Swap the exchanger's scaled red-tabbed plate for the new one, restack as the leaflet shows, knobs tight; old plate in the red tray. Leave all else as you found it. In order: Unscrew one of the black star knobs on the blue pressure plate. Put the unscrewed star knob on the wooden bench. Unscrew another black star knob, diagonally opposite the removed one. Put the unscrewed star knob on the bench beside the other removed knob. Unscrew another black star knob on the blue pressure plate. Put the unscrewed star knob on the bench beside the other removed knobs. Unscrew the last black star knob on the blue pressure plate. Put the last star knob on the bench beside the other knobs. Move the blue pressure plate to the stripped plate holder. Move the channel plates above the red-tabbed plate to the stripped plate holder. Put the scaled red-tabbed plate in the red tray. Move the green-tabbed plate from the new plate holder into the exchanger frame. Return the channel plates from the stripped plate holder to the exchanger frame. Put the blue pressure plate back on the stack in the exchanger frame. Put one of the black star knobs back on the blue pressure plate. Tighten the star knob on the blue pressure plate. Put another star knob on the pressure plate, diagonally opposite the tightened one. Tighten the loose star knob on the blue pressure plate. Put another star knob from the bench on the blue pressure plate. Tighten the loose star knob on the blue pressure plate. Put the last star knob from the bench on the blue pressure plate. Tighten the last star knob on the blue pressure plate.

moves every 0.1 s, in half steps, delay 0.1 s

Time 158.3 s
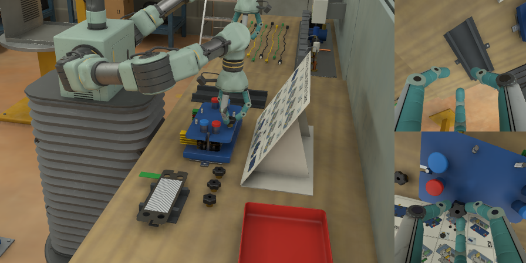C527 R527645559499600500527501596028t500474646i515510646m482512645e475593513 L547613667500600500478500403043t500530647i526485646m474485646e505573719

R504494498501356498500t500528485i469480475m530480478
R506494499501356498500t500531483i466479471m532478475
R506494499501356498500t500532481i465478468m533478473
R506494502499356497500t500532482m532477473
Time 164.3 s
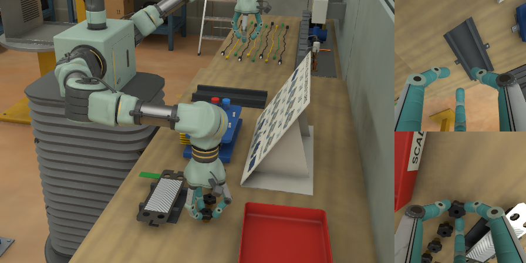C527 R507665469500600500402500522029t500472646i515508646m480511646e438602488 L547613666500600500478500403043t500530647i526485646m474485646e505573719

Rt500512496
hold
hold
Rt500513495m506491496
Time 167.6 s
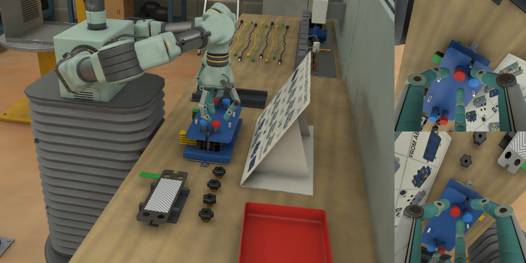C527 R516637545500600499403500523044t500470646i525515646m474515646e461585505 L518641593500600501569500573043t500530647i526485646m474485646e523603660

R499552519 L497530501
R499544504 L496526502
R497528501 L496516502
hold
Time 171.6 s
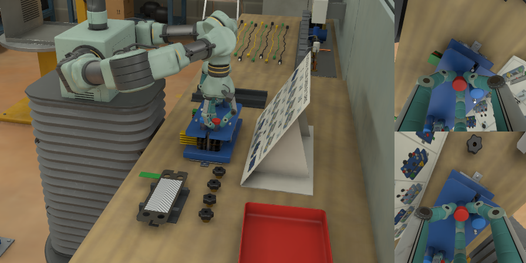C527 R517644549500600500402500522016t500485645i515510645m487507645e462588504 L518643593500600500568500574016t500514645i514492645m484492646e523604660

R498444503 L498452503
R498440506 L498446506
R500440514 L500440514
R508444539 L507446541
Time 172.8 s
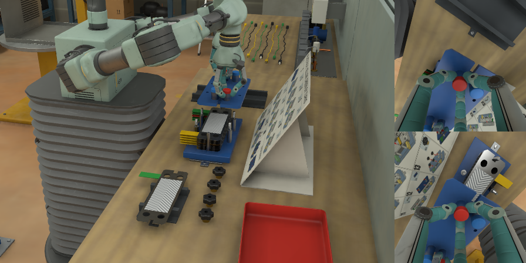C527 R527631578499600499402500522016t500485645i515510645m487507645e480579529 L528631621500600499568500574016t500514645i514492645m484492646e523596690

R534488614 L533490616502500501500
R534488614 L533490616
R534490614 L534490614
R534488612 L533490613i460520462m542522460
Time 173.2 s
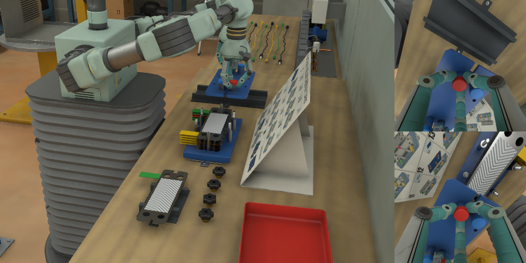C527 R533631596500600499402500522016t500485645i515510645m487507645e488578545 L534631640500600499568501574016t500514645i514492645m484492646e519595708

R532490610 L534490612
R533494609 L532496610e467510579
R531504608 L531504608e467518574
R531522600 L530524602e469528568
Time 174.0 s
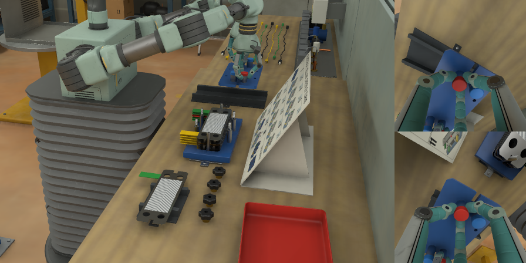C527 R545638629499600499402500522016t500485645i515510645m488507645e496584577 L545639673500600499568501574016t500514645i514492645m484491646e509601730

R500568514 L500570514e492544519
R495548504 L498548503t499468477i460521461m542521461e497534508
R494530498 L496530499e499524504
R494520498 L494520498e503522499
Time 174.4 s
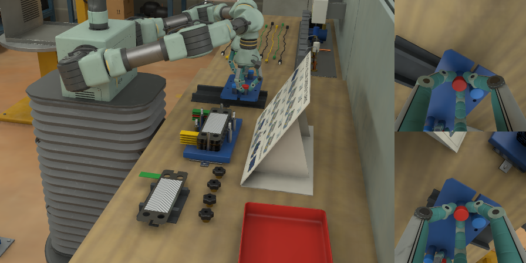C527 R546653634500600499403500522016t500485645i516510645m488507645e499595580 L547654677500600499568501574016t500514645i514492645m484491646e508610734

R494512498 L494514498e504518498
R495506497 L497506498e500508500
Le501502498
hold
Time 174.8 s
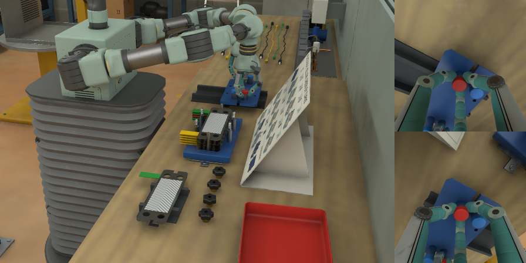C527 R546657634500600500403500522016t500485645i516510645m488507645e499596580 L547657677500600500568501574016t500514645i514492645m484491646e508612735

Lt499469478
Rm538482465
hold
R494498498t500518490i478484484m523490485 L496500499t500483490i476512484m526513484
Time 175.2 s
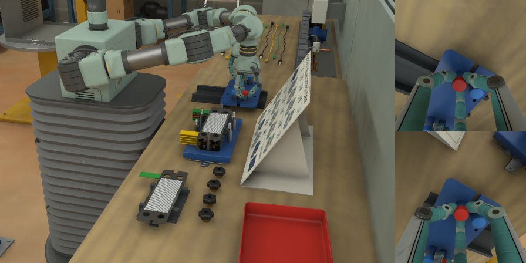C527 R546657633500600500403500522016t500485645i516510645m488507645e499597580 L547658677500600499568501574016t500514645i514492645m484491646e508612734

Rt500499500i499500500m501500500 Lt500500499i499500500m501500500
Rt500499500i501500500m499501500 L496500499500500500500t500501500i501499500m499500500
Rt500498500i502501500m498501500 Lt500502500i502499500m499499500
Rt500498499i502501499m498502499 Lt500503500i503499500m498499500
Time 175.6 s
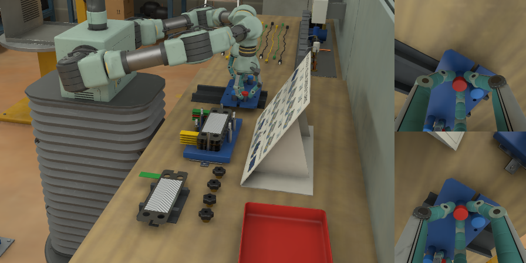C527 R546657633500600500402500522022t500481646i518511646m485508646e500597580 L547658677500600499568501574021t500516645i515490646m481490646e508612735

Rt500498499i502501499m498502499 Lt500506500i504498500m497498499
Ri502501500 Lt500507501i505498501m497497500
hold
R497492498i499500500 L497490498m500499501
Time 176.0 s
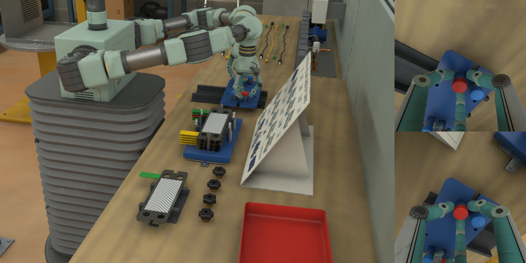C527 R546657633500600500402500522027t500479645i520512646m484510645e499597580 L546658677500600499568501574031t500523646i520489646m478487646e508613735

R497478498 L497480498i501499500
R497464498 L497468498
R497452498m498501501 L497460498t500501500
R492438490504496498500t500498501i501500501m497501501 L496450495497504501500
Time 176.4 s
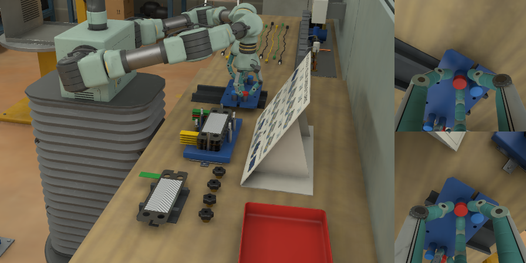C527 R546653633500600500402500522026t500479645i519512646m483510645e499594580 L546654677500600499568501574032t500524646i521488647m479487647e508610734

R488418475511490498500m496502501 L495434489490512501500
R476412446518476495500t500497501m497501501 L490426472484528502500
R464424413519460493500i501500500m498501501 L483424450480550501500
R453450387520448492500 L476436424478572497500
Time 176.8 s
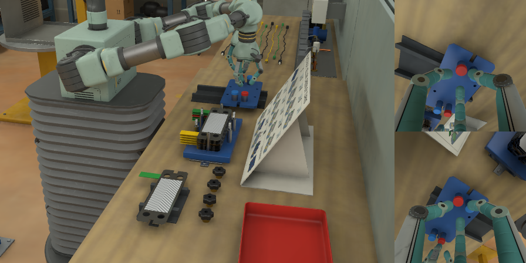C527 R544642629502600506401501515031t500477646i520512647m480512646e497589574 L546645675499600494574505567033t500525646i521488646m479487647e508607734

R448474369519440489500 L471454406476592493500
R446490365519436486500 L467470394475604488500
R444498364518436483500 L465484387475610483500
R446498365517436482500 L463492386475612481500
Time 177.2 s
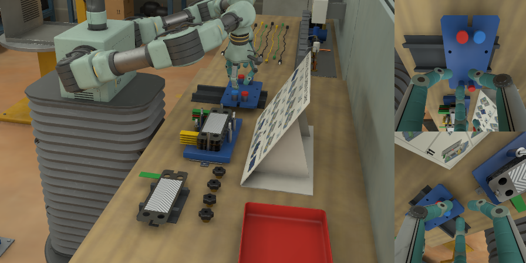C527 R536637606505598519403510477032t500476646i521512646m479512647e490588539 L541638657496598480599507514033t500525646i521488646m479487647e512604727

R444498364517436482500 L462496383472612477500
R444498364516436480500 L462498383472612474500
R446498365517438478500 L462498383470612470500
R446498365517438475500 L462498383470610466500
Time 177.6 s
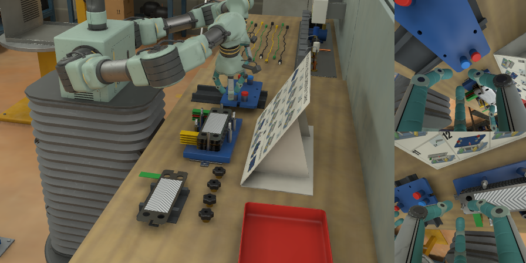C527 R527637585508595531419524446032t500476646i521512646m479512647e476594515 L535638638493595469587491452033t500525646i521488646m479487647e517606718

R447498363516440472500 L464498385470608463500
R446500365514440471500 L464498385469606460500
R446500365514440468500 L464498385468606457500
R445500367514440468500 L465502387468602454500
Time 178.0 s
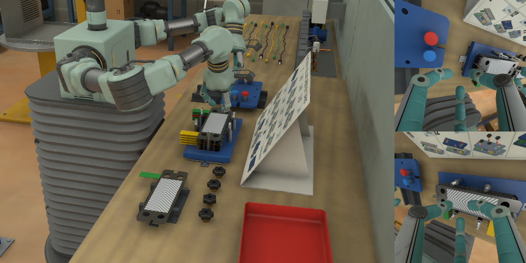C527 R519637563510590542446541426032t500476646i521512646m479512647e457600497 L529638619491590458540465416033t500525646i521488646m479487647e521609708

R446504368513442466500 L466508393466596453500
R455516388510450471500 L472520412472580459500
R469534421506464477500 L480532441480556472500
R483540457 L488534468489530483500
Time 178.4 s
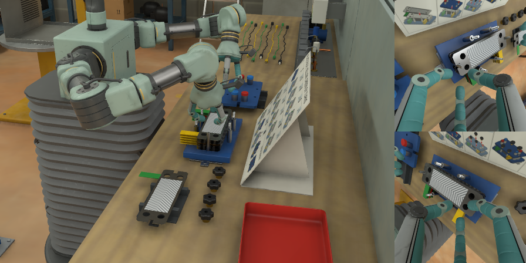C527 R511640543512585551477553418032t500476646i521512646m479512647e440607488 L524640602489585449488448415033t500525646i521488646m479487647e524613699

R491528484 L495524489
hold
hold
L496498502500500500500
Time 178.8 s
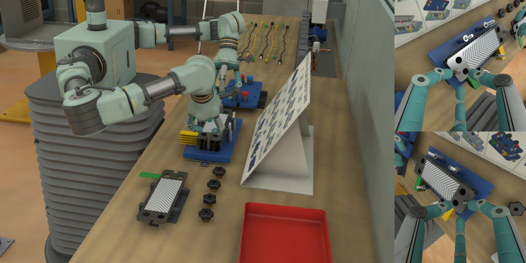C527 R510644541512585552481553417032t500476646i521512646m479512647e438609487 L524644601489585448482447417033t500525646i521488646m479487647e524616698

hold
Lt500512500
Lt500518500
Lt500516500
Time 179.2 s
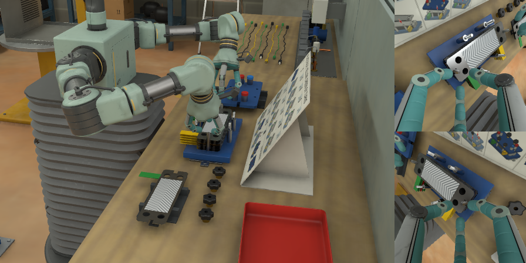C527 R510644541512585552481553417032t500476646i521512646m479512647e438609487 L524644601488585448482447417040t500534647i521488646m479487647e524616698

hold
hold
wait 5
Rt500481500
hold
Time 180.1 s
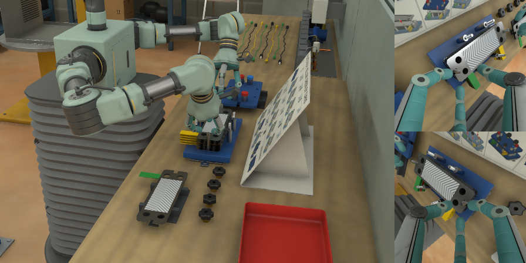C527 R510644541512585552481553417033t500475646i521512646m479512647e438609487 L524644601488585448482447417045t500543646i521488646m479487647e524616698

hold
Rt500495500
hold
hold
hold
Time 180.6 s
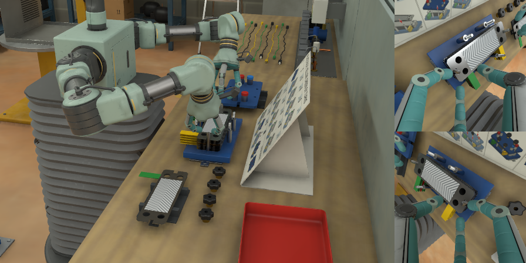C527 R510644541512585552481553417045t500457647i521512646m479512647e438609487 L524644601488585448482447417045t500543646i521488646m479487647e524616698

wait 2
R499512502 L498512503
R501526503 L498526503
R501540503500498500500 L498540503
R501542503 L501542503500502500500
R499538502 L499538502
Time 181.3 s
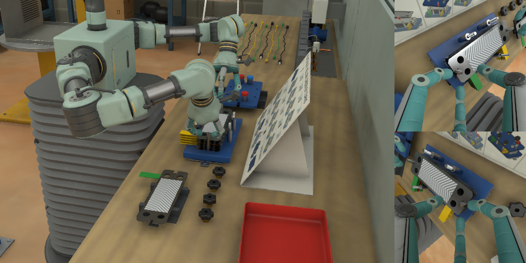C527 R510648541512585552481553417045t500457647i521512646m479512647e438611487 L524648601488585448482447417045t500543646i521488646m479487647e524619698

R499532502 L499532502
R498526503 L497526501
R499522504 L497522501
R499514504 L499516502
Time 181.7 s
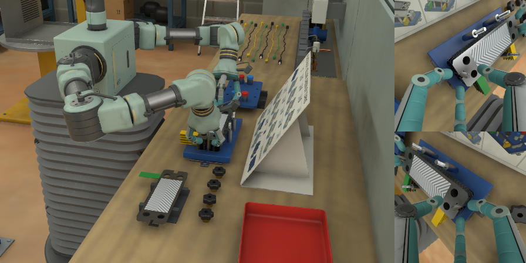C527 R510654541511585552481553417045t500457647i521512646m479512647e438613487 L524654601488585448481447417045t500543646i521488646m479487647e524622699

hold
hold
hold
hold
R498496506498500499500 L495496497
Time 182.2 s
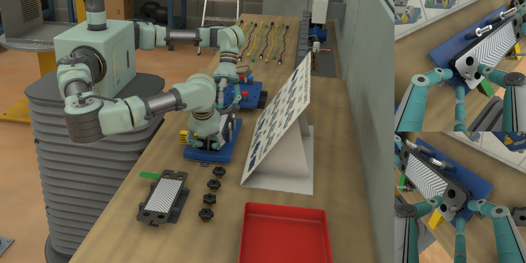C527 R511656541511585552482553417045t500457647i521512646m479512647e438614487 L524656601488585448481447417045t500543646i521488646m479487647e524623699

R499494512498502499500 L496496492501498498500
R501494517 L494494487
R502492518 L496494485
R502492518 L496492485500500500500
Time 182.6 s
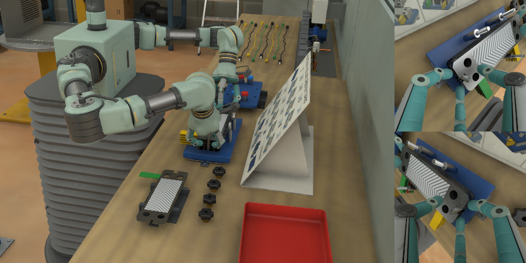C527 R511655543512585551481553417046t500457647i521513646m479513647e438613487 L524655599489585449481448417045t500543646i521487647m479487647e524623697

R501492520 L494492487
R501492520 L494492487m500503499
R501492520 L494492487i500504500m500505499
R501490517i500494500 L495490489
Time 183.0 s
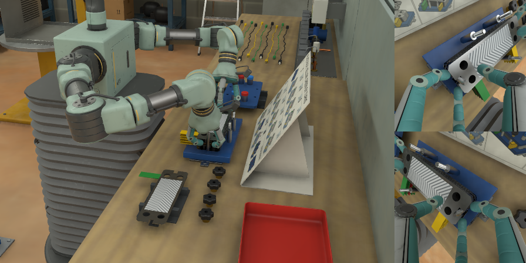C527 R511654544513585550480552417050t500457647i521519647m479518647e439613487 L523655597488586449482448416050t500543646i521482647m479482647e525622695

R500484514 L496486492i501506500m501508499
R498478513i500491499 L496478492
R498470513 L496472492
R498468513 L494466494
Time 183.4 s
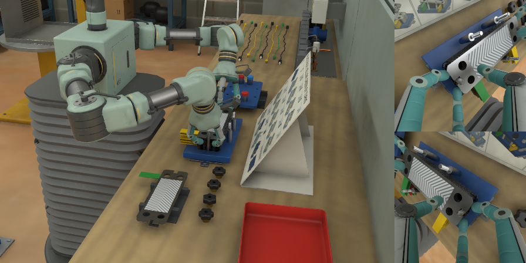C527 R511653544512586550480552417052t500457647i521521647m479520647e440612487 L523653597488586450482449416051t500543646i521481647m479481647e525621694

R498466513 L496466495
R498468513 L496466495
R499468512 L496468495
R498476511 L494476494
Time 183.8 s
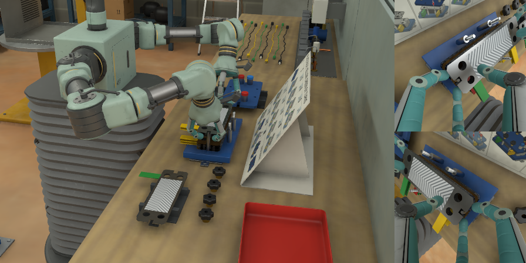C527 R511648544512586550480552417052t500457647i521521647m479520647e440610488 L523648597489586450482448416051t500543646i521480647m479480647e525617694

L494484494
hold
hold
R498494513
hold
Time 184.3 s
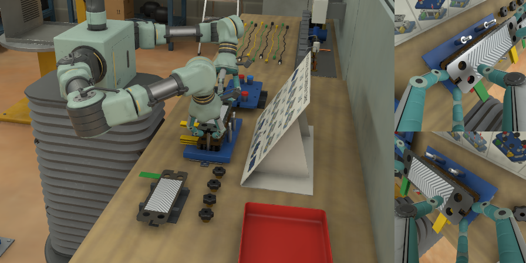C527 R511646544512586550480552417052t500457647i521521647m479520647e440610488 L523646597489586450482448416051t500543646i521480647m479480647e525616694

R498488513 L496490495
R498478513 L496478495
R499466512 L496468495
R498458513 L496458495
R499454523 L496454507
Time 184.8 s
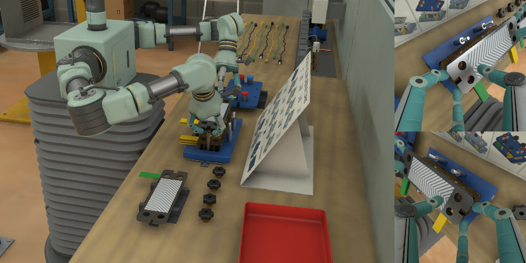C527 R511643544512586550480552417052t500457647i521521647m479520647e441608488 L523643597489586450482449416051t500543646i521480647m479480647e525614693

R497450544 L495450526
R497456573e535476516 L495456554
R497468602 L495470583e484500574
R497484623 L495484605e478514591
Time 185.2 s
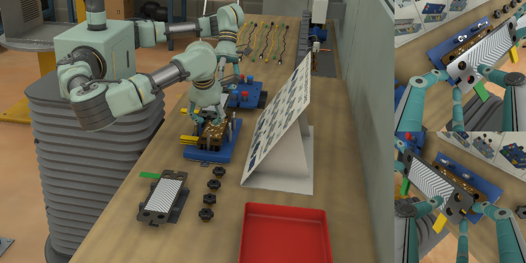C527 R511637550512586550480552417052t500457647i521521647m479520647e443606489 L523637602489586450482449416051t500543646i521480647m479480647e524611697

R496492632 L495494615e470520603
R496496635 L493496618
R496496635 L493496618
R496496635 L493496618
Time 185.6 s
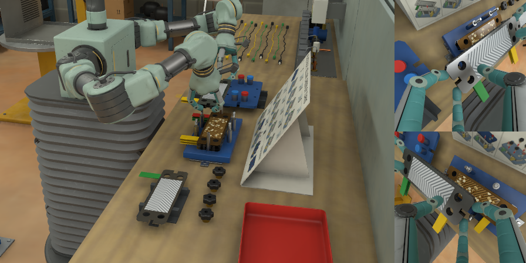C527 R511636572512586550480551416052t500457647i521521647m479520647e455603495 L523636624489586449482448416051t500543646i521480648m479480647e518612718

R496496635 L493496618
R495496634 L493496618
R495496634 L493496618
R495496634 L494498616
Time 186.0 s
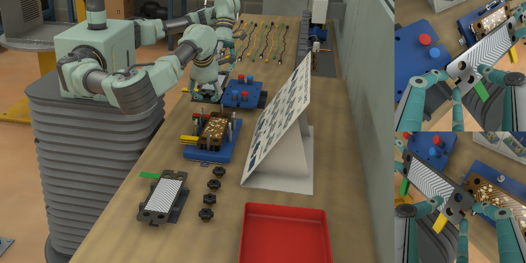C527 R511636592512586550480551416052t500457647i521521647m479520647e467601504 L523636644489585449482448417051t500543646i521480648m479480647e508613735

R496496635 L494498616
R495496634 L493498615
R496496632 L491496617
R497502630 L493502615
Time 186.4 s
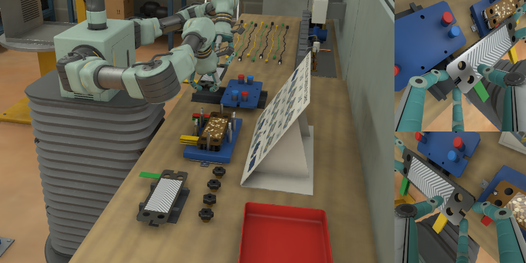C527 R511636612512586550480551416052t500457647i521522647m479520647e480599518 L522636664489585449482448417051t500543646i522480648m479480647e495614749

R496514628 L492514613
R498534619 L493534604
R496558606 L493558589
R498576583 L494576566
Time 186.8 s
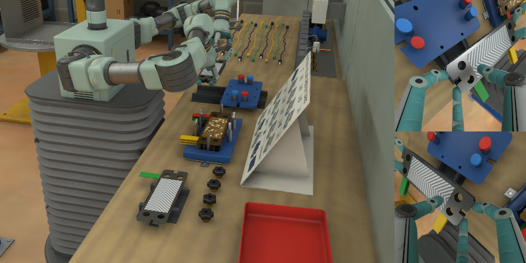C527 R510641630512586550480551416052t500457647i521521647m479520647e490600533 L522641683489585449482448417051t500543646i522480648m480480647e481615758

R498584557 L494586542
R498576535 L495578518
R497560519 L493562503
R498542511 L493544496
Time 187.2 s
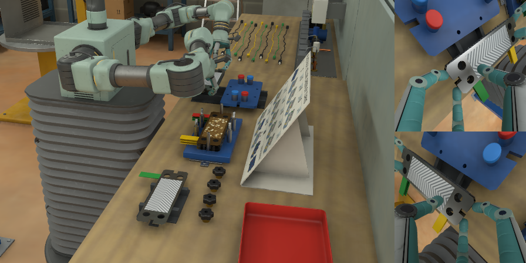C527 R510654637512586550480551416052t500457647i521521647m479520647e494608538 L522654689489585449482448417051t500543646i522480648m480480647e475618762

R497530508 L493530493
R499522509 L494524491
R500520507 L494520491
R498516506 L494516491
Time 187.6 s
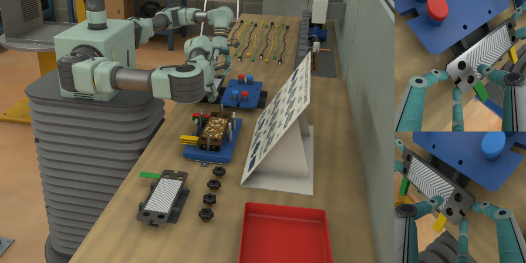C527 R510660637512586550480551416052t500457647i521522647m479520647e494611538 L522659689489586449482448416051t500543646i522480648m480480647e474618762

hold
R498502503 L494504494
R497500498 L497502501
R497502491m499493500 L497502508
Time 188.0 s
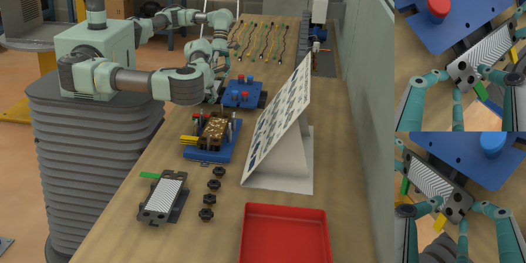C527 R510661637512586550480552417050t500457647i522518647m480518647e494612538 L522661690489586449481448417050t500543646i522481647m479481647e473619763

R496502485 L498500513
R493494481m499496500 L499494516
R492482480m499499501 L501482517
R493468481m500499500e491476484 L502468516
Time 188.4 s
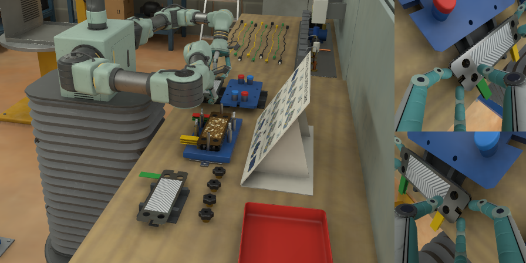C527 R510661635512585551481553417046t500457647i521512646m479513647e493613535 L522661692489585449481447417045t500543646i522487647m479489646e472618763

R494460487 L501458510
R497462493 L499462504
L498474499
hold
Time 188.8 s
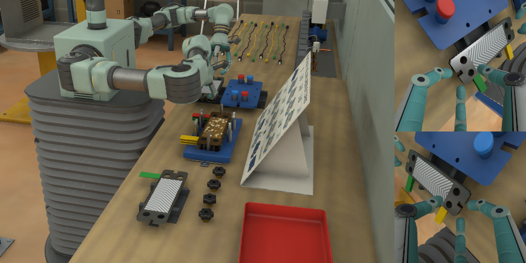C527 R509655633512585551481553417045t500457647i521511646m479513647e492608533 L523655694489585449481447417045t500543646i522488647m479490646e472617763

hold
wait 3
R497496498 L497496498
L496496495
R496498495
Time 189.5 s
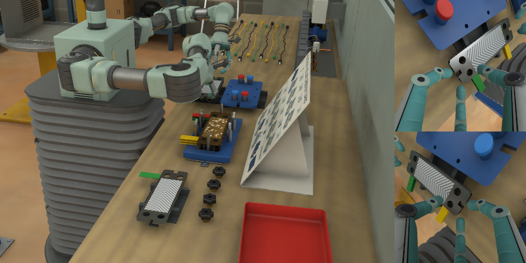C527 R509655633512585551481553417045t500457647i521511646m479513647e492608533 L523655693488585449481447417045t500543646i522488647m479490646e472617763

hold
R497498498
hold
hold
R498466496t500501500i516510501m485508500 L497470498
